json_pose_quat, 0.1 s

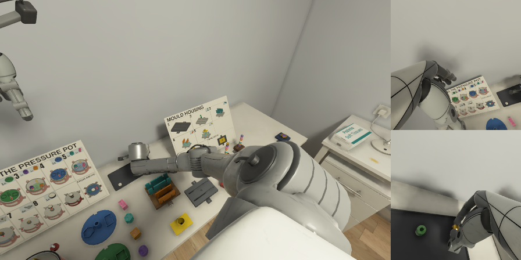R 734 -378 18, 4 -3 -100, 74 -67 5, 1, tips 18 38 122, 19 64 124, 7 47 73, -11 43 65. L 596 -82 604, 0 0 -100, -100 0 0, 104, tips 9 10 133, 25 -112 135, 6 -113 135, -11 -113 131. Base. Camera 110 -68 803, 46 -59 -66, -78 -62 0
{"right": {"position": [0.734, -0.378, 0.018], "rotation": [0.023, 0.913, 0.407, 0.012], "gripper": 0.001, "thumb": [0.018, 0.038, 0.122], "index": [0.019, 0.064, 0.124], "middle": [0.007, 0.047, 0.073], "ring": [-0.011, 0.043, 0.065]}, "left": {"position": [0.596, -0.082, 0.604], "rotation": [0.000, 0.707, -0.707, -0.002], "gripper": 0.104, "thumb": [0.009, 0.010, 0.133], "index": [0.025, -0.112, 0.135], "middle": [0.006, -0.113, 0.135], "ring": [-0.011, -0.113, 0.131]}, "base": [0.000, 0.000, 0.000]}

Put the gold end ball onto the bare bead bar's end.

{"right": {"position": [0.706, -0.380, 0.043], "rotation": [0.023, 0.912, 0.409, 0.011], "gripper": 0.000, "thumb": [0.018, 0.047, 0.119], "index": [0.020, 0.056, 0.120], "middle": [0.007, 0.047, 0.071], "ring": [-0.011, 0.044, 0.063]}, "left": {"position": [0.595, -0.082, 0.604], "rotation": [0.000, 0.707, -0.707, -0.001]}}
